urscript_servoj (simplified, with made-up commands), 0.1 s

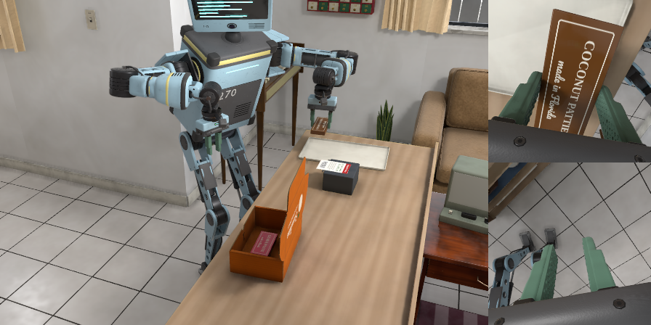R joints 145 66 -121 117 102 -84 43, 426 -343 171, 0 0 -100, 6 -100 0, 29. L joints 105 45 -81 116 87 -95 15, 435 189 122, 0 0 -100, -83 -56 0, 58. Torso joints 444. Base. Camera 1719 -1190 935, -70 53 -47, 61 79 -2
right: servoj([2.5358, 1.1527, -2.1071, 2.0344, 1.7726, -1.4681, 0.7455])
right: rq_move(187)
left: servoj([1.8321, 0.7906, -1.4169, 2.0324, 1.5192, -1.6657, 0.2553])
left: rq_move(120)
set_torso([0.444])
set_base([0.000, 0.000, 0.0000])

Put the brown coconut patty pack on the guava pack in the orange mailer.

right: servoj([2.5354, 1.1540, -2.1076, 2.0332, 1.7721, -1.4677, 0.7432])
left: servoj([1.8320, 0.7883, -1.4175, 2.0309, 1.5188, -1.6660, 0.2562])
left: rq_move(123)
set_base([0.000, -0.001, 0.0002])
